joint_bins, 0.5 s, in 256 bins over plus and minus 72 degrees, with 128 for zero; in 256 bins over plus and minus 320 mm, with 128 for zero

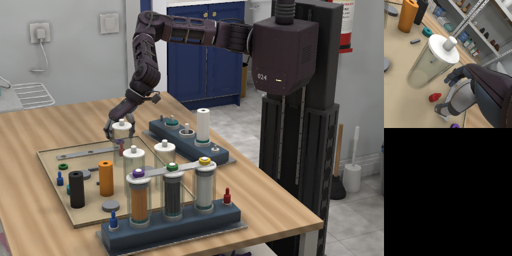R joints 106 48 -123 98 58 -61 89, 576 -255 71, 0 0 -100, 90 -44 0, 47, tips 12 10 105, 20 68 106, 5 69 106, -8 34 55, -18 32 50. Torso joints 664. Base. Camera 1896 990 847, -74 -55 -38, -60 80 1

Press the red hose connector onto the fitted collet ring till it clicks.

121 127 128 126 122 131 132 100 128 131 128 128 124 128 128 124 128 128 128 128 128 128 128 128 128 128 128
